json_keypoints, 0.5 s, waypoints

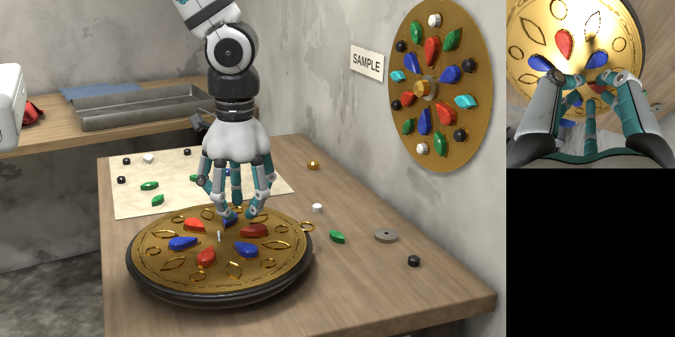R 478 -185 94, 0 2 -100, 85 -52 -1, 37, tips 0 -26 146, 25 -8 147, 16 21 147, -15 22 146, -25 -9 147. Base. Camera 258 -916 470, 30 88 -38, 94 -33 -3
{"arm": {"points": [478.4, -186.6, 214.3, 453.8, -169.9, 94.6, 502.4, -199.5, 94.1], "thumb": [0.0, -26.5, 146.4], "index": [25.3, -8.1, 146.9], "middle": [15.7, 21.2, 146.6], "ring": [-15.3, 21.6, 146.4], "little": [-25.4, -8.6, 146.5]}, "base": [0.0, 0.0, 0.000]}

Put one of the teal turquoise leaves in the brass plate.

{"arm": {"points": [495.7, -12.4, 177.8, 475.3, 13.6, 58.9, 517.0, -25.6, 57.0], "thumb": [0.0, -26.4, 146.5], "index": [24.8, -8.0, 146.6], "middle": [15.6, 21.1, 146.7], "ring": [-15.4, 21.6, 146.3], "little": [-25.6, -8.4, 146.6]}, "base": [0.0, 0.2, 0.000]}
